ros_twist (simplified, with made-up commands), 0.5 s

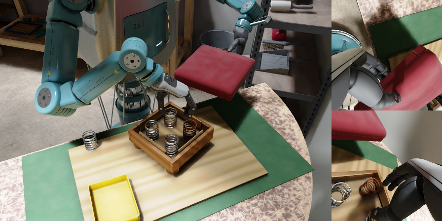R 457 -176 912, -1 -1 -100, 76 65 -1, 51, tips 15 14 125, 21 80 126, 4 80 126. L 391 174 921, 18 -98 4, -1 4 100, 35, tips 16 -23 124, 20 -73 125, 4 -73 125. Base. Camera 892 -621 1475, -54 51 -67, 69 72 -1

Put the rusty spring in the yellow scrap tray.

right_twist: {linear: {x: 0.046, y: 0.073, z: -0.098}, angular: {x: 0.01, y: 0.00, z: 0.04}}
right_gripper: {position: 0.047}
right_thumb: {thumb_x: -0.001, thumb_y: 0.008, thumb_z: -0.001}
right_index: {index_x: 0.000, index_y: -0.006, index_z: 0.000}
right_middle: {middle_x: 0.000, middle_y: -0.006, middle_z: 0.000}
left_twist: {linear: {x: 0.000, y: 0.000, z: 0.000}, angular: {x: 0.00, y: 0.00, z: 0.00}}
left_gripper: {position: 0.021}
left_thumb: {thumb_x: 0.000, thumb_y: 0.000, thumb_z: 0.000}
left_index: {index_x: 0.000, index_y: 0.000, index_z: 0.000}
left_middle: {middle_x: 0.000, middle_y: 0.000, middle_z: 0.000}
cmd_vel: {linear: {x: 0.000, y: 0.000}, angular: {z: 0.000}}
